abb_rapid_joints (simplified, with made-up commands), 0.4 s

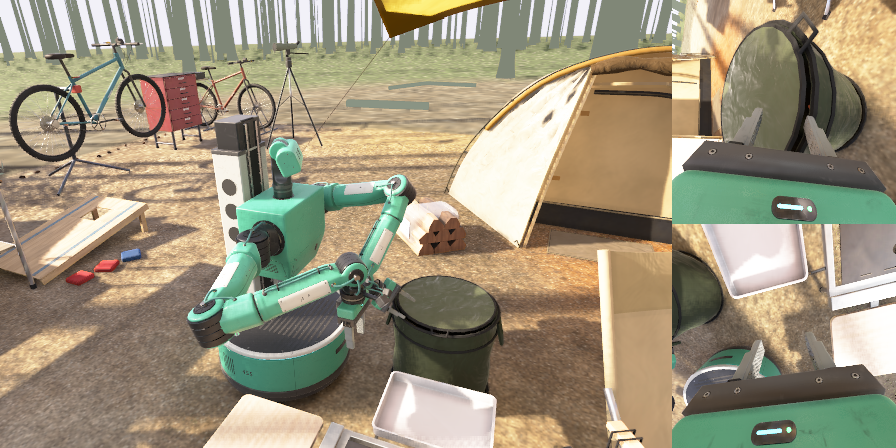R joints 88 74 -72 112 94 -103 41, 502 -421 590, 5 0 -100, -4 -100 0, 60. L joints 107 -8 -127 107 62 -90 75, 545 -19 433, 71 36 -60, -37 -54 -76, 60. Torso joints 139. Camera 846 -1299 1341, -37 84 -40, 92 40 -3
T_ROB_R: MoveAbsJ [88.4,73.7,-72.2,112.1,93.9,-103.1,40.8], v10, fine, tool0;
T_ROB_R: g_MoveTo 60.2;
T_ROB_L: MoveAbsJ [107.4,-7.7,-127.1,106.8,62.0,-89.8,74.8], v10, fine, tool0;
T_ROB_L: g_MoveTo 60.5;
Set_torso [139.0];

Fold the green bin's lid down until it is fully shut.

T_ROB_R: MoveAbsJ [88.5,73.7,-72.1,111.9,93.9,-103.2,40.6], v10, fine, tool0;
T_ROB_L: MoveAbsJ [110.5,-8.2,-122.8,109.6,66.1,-92.7,74.8], v150, fine, tool0;
T_ROB_L: g_MoveTo 89.5;
Set_torso [138.0];
